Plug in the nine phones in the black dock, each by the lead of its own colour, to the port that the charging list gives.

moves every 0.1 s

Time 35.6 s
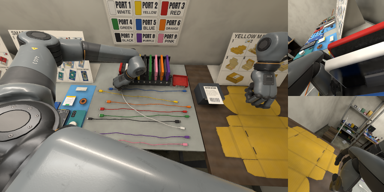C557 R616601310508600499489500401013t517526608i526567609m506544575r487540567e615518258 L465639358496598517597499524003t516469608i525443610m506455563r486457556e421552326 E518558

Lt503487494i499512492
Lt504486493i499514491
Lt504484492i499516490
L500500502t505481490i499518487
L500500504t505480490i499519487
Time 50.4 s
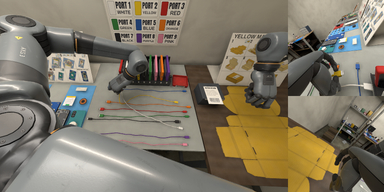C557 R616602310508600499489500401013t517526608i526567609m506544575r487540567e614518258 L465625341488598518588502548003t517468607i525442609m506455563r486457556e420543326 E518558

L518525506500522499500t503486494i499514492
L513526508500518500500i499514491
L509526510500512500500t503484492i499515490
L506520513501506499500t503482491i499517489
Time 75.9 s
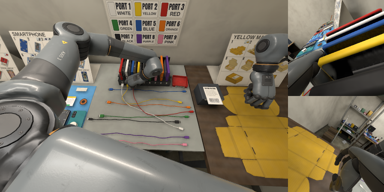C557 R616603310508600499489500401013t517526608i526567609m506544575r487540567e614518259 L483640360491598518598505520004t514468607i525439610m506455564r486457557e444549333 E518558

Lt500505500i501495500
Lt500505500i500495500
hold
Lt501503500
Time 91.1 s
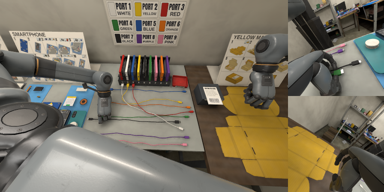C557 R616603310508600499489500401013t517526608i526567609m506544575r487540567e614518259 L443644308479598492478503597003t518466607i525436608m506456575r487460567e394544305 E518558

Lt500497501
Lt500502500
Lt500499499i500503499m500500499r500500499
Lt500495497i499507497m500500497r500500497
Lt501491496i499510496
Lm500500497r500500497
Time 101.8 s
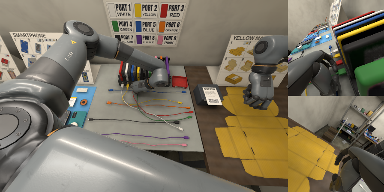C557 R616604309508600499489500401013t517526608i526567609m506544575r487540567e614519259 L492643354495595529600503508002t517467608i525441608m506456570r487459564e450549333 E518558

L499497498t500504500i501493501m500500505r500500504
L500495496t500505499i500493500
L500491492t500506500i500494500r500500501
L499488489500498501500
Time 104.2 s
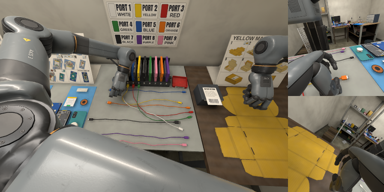C557 R616604309508600499489500401013t517526608i526567609m506544575r487540567e614519259 L454627337451587489486504599010t517472608i526435609m506456575r487460566e419543325 E518558

L480508499501487502500
L484513499500493501500
L490514500
L495513500
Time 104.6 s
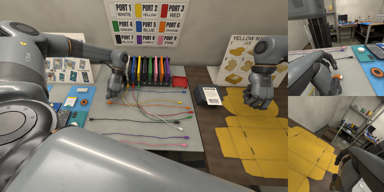C557 R616604309508600499489500401013t517526608i526567609m506544575r487540567e615519259 L448632336451586485477504597010t517472608i526435609m506456575r487460566e415545323 E518558

L499509500
L500505500501500500500
L500503499
L499501499
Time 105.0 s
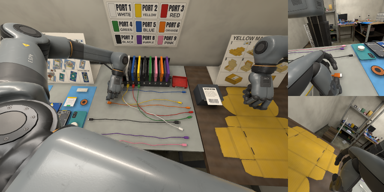C557 R616604309508600499489500401013t517526608i526567609m506544575r487540567e614519259 L448634336451586485477503597010t517472608i526435609m506456575r487460566e415546323 E518558

hold
hold
L501500502503501498500t501497500i500503500
L501501504508501496500t501498499i500502499
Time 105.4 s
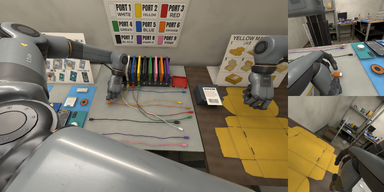C557 R616604309508600499489500401013t517526608i526567609m506544575r487540567e614519259 L448634337453588489478501598008t517471608i525436609m506456575r487460566e415546323 E518558

L501503508514502493500t501495498i500504498m500500498r500500498e488486492
L501505511519503490500t500501500i500501500m500499500r500500501
L502506514521503489500t500499499i500503499m500500499r500500499
L502507516521503489500t500496499i500505499m500500497r500500497
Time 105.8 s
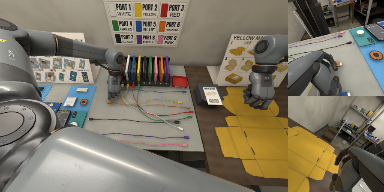C557 R616604310508600499489500401013t517526608i526567609m506544575r487540567e614519259 L449637343466593516480476595005t518469607i525439608m506456574r487460566e408540319 E518558

L502508516521503489500t500501500i500500501m500500501r500500501
L502508516520503489500t499501501r500500502
L502509516516502491500i500497501
L502510515512502494500
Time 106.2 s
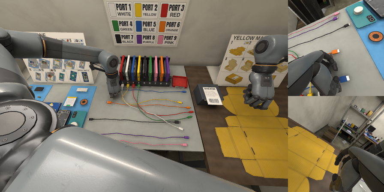C557 R616603310508600499489500401013t517526608i526567609m506544575r487540567e615519259 L451640351480589541478455586006t517469607i525439609m506456575r487460567e402538313 E518558

L502509512507501497500
L501508510
L500507507
L500506504
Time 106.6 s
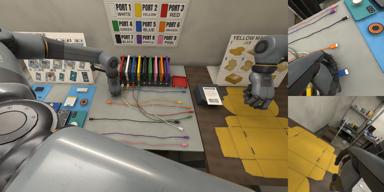C557 R616604310508600500489500401013t517526608i526567609m506544575r487540567e614519260 L451643355482588545478452585005t517469607i525440608m506456575r487460567e402539314 E518558

L499506503
Li500497502
hold
Li500496503
Lt500496500i500500502
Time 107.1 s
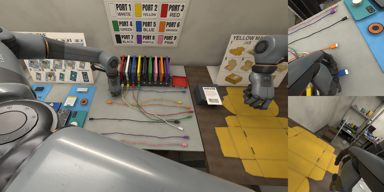C557 R616604310508600499489500401013t517526608i526567609m506544575r487540567e614519260 L451643355482588544478453585005t517469607i525440608m506456575r487460567e403539314 E518558

Lt501495500i500503501
hold
L498505502501500500500t500496500i500503501
Li500503501
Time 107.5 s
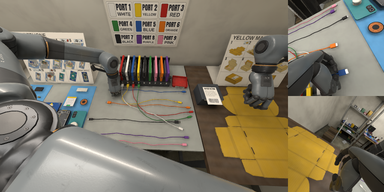C557 R616604310508600499489500401013t517526608i526567609m506544575r487540567e614519259 L451643355482588544478453585000t518465607i525445607m506456575r487460567e403539314 E518558

Lt500497500i500503501
Lt500497500i500503501
L499503501t500496500i500502501
Lt500496500
Lt500499499
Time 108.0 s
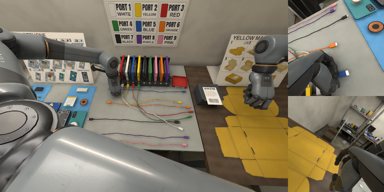C557 R616604310508600499489500401013t517526608i526567609m506544575r487540567e614519259 L451643355482588545478452585000t517461608i524449608m506456575r487460567e403540314 E518558

Lt501498499i500501500m500500498r500500498
Li500502500m500500497r500500497
Lm500500497r500500497
Lm500500497r500500497
Lm500500497
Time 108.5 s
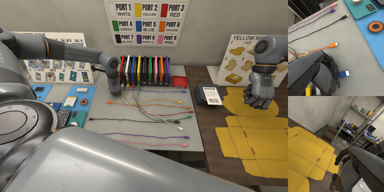C557 R616604310508600499489500401013t517526608i526567609m506544575r487540567e614519259 L451643355482587545478452585000t517461608i524450608m506456571r487460563e403540314 E518558

Lr500499498
L498502499
L499502496
L502500489
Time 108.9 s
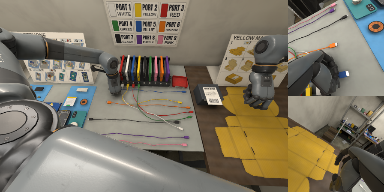C557 R616604310508600499489500401013t517526608i526567609m506544575r487540567e614519259 L451644355482587545478452585000t517461608i524451608m506456569r487459561e402539314 E518558

L506498483t500497498
L509497480
L511497479i500501499
L512500480
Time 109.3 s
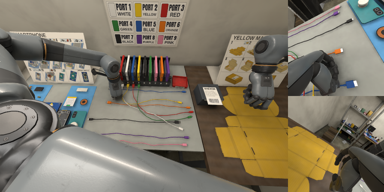C557 R616604310508600499489500401013t517526608i526567609m506544575r487540567e614519259 L455642347482587545478452585000t517461607i524450609m506456569r487459561e402538313 E518558

L512502482
L510505485t501496498i500503498
L508507489t502492496i500507496m500500499r500500499
L504507494t502488494i499510494m500500497r500500498e504501504
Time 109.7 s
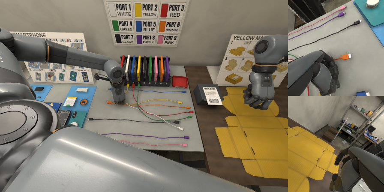C557 R616604310508600499489500401013t517526608i526567609m506544575r487540567e614519259 L459644341482587545478451585000t516461607i524452608m506456569r487459561e403539314 E518558

L502508497t503487494i499508494r500500497e504501504
Li500507494m500500497
L500507499t505487495i500506495m500500497r500499498
Lr500499498
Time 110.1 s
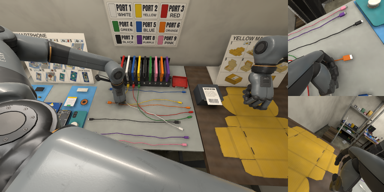C557 R616604310508600499489500401013t517526608i526567609m506544575r487540567e615519259 L460645340482588545478452585000t514460606i524455607m506456565r487458558e404539315 E518558

L500506500m500499498
hold
Li500506495
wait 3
L500500501500500500500
hold
